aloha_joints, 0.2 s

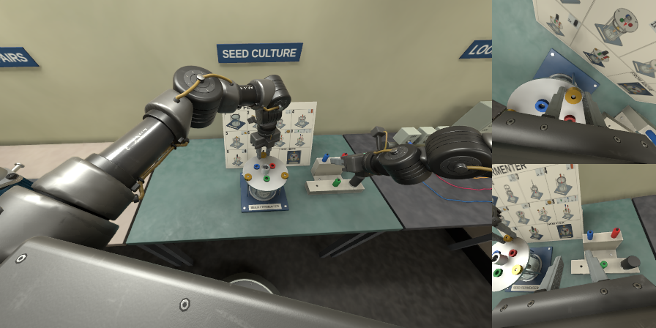R joints 107 50 -121 124 -34 -32 -54, 577 -239 246, 65 29 -70, 40 -92 0, 42. L joints 95 -6 -114 51 -73 20 7, 624 39 167, 0 0 -100, 62 -79 0, 34. Torso joints 794. Base. Camera 126 15 686, 63 13 -76, 20 -98 0
[1.662, -0.108, -1.998, 0.893, -1.275, 0.341, 0.128, 0.31, 1.863, 0.877, -2.116, 2.157, -0.593, -0.554, -0.942, 0.38, 0.794, 0.000, 0.000, 0.000]

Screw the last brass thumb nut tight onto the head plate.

[1.667, -0.110, -1.995, 0.888, -1.282, 0.343, 0.639, 0.31, 1.869, 0.877, -2.115, 2.157, -0.598, -0.550, -0.937, 0.38, 0.792, 0.000, 0.000, 0.000]
